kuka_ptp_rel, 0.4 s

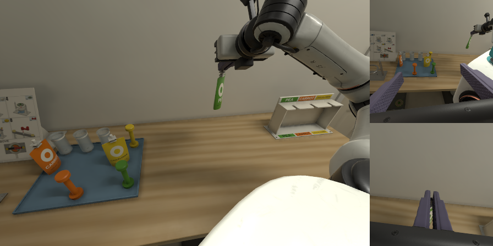R joints 90 92 -52 133 -122 99 64, 423 -505 1231, 68 -52 -51, -60 -80 0, 6. L joints 121 128 -36 130 -18 87 12, 150 273 1325, 68 -65 -34, -61 -76 25, 128. Torso joints 385. Base. Head -43 36. Camera 134 -60 1370, 59 -55 -59, -68 -73 0

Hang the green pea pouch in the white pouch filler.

R: PTP_REL {A1 -0.57, A2 18.19, A3 -7.83, A4 2.82, A5 -1.34, A6 -11.61, A7 0.83}
L: PTP_REL {A1 0.15, A2 0.12, A3 -0.23, A4 0.17, A5 -0.03, A6 -0.03, A7 -0.09}
SET_torso({t1 0.9})
